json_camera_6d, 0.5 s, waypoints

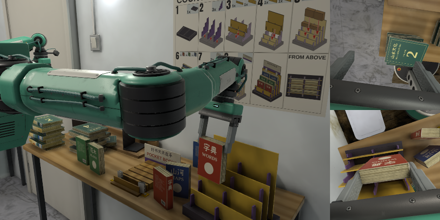R 136 95 751, -17 98 10, -67 -19 72, 81. L -636 -150 1420, 1 97 24, 73 16 -67, 110. Base. Camera 1283, -1 -97 -24
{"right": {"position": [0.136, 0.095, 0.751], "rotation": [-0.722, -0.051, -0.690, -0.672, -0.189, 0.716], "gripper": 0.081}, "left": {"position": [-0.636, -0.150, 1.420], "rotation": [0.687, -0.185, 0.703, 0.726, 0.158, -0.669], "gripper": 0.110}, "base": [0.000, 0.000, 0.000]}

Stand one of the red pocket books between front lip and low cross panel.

{"right": {"position": [0.134, 0.127, 0.759], "rotation": [-0.723, -0.053, -0.688, -0.672, -0.177, 0.719], "gripper": 0.075}, "left": {"position": [-0.636, -0.150, 1.420], "rotation": [0.687, -0.185, 0.703, 0.726, 0.158, -0.669], "gripper": 0.110}, "base": [0.000, 0.000, 0.000]}
